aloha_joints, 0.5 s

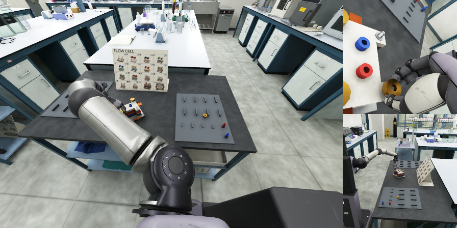R joints 111 27 -41 50 7 -94 140, 380 -513 98, -1 0 -100, -99 17 1, 17, tips 11 24 104, 19 55 105, 5 53 105, -9 37 47. Torso joints 714. Base. Head -86 49. Camera 57 -80 604, 5 -66 -75, -100 -7 0
[1.940, 0.466, -0.714, 0.873, 0.126, -1.633, 2.449, 0.21, 0.011, 0.024, 0.104, 0.019, 0.055, 0.105, 0.005, 0.053, 0.105, -0.009, 0.037, 0.047, 0.714, 0.000, 0.000, 0.000, -1.499, 0.852]

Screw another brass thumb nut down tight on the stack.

[1.926, 0.489, -0.711, 0.837, 0.153, -1.674, 2.499, 0.02, 0.020, 0.052, 0.092, 0.017, 0.038, 0.099, 0.005, 0.043, 0.100, -0.009, 0.036, 0.047, 0.714, 0.000, 0.000, 0.000, -1.498, 0.851]
